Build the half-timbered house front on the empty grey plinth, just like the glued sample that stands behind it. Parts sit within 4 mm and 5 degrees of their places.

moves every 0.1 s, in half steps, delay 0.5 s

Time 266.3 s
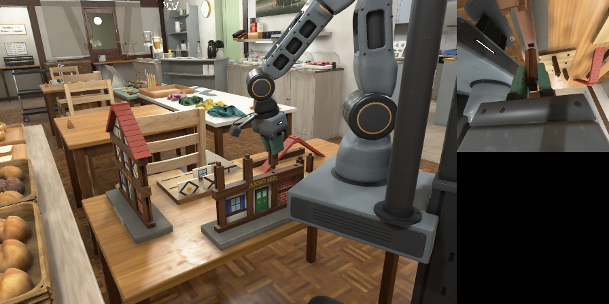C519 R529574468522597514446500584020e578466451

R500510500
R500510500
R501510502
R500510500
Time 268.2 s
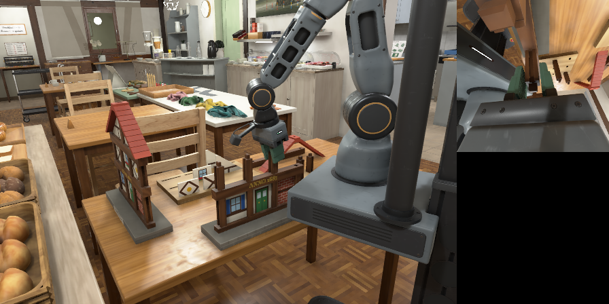C519 R529580469522597514446500584030e572466452

R502440499
R502426499
R500426500
R500440500
R501466502
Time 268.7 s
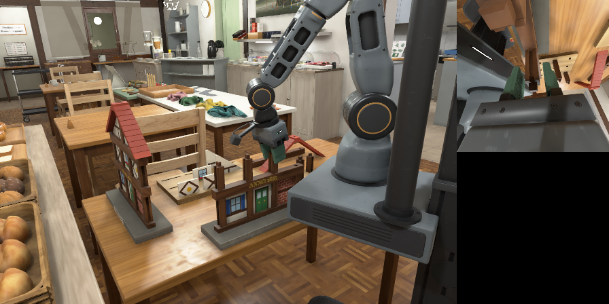C519 R529579469522596514446500584036e573466452

hold
R500500500
hold
hold
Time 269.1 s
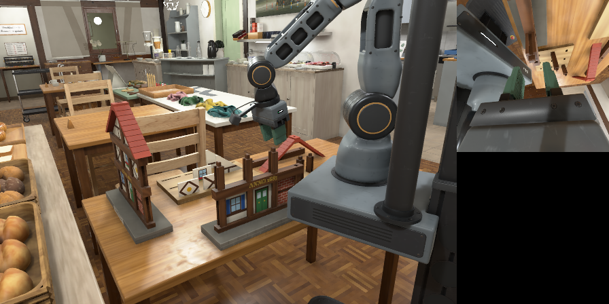C519 R529564468522597514446500584036e586465450

B493500500
B480500500
B467500502
B455500503
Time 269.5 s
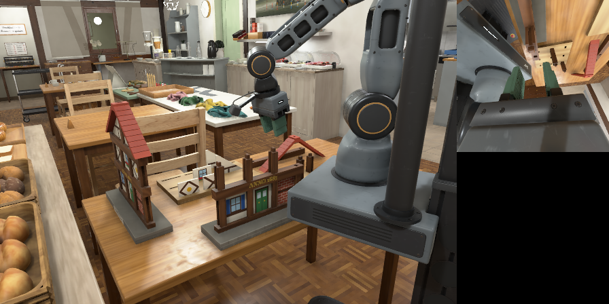C519 R529560469522597514446500584036e589465450

B446500503
B440500502
R502498499 B439499502
B441499502
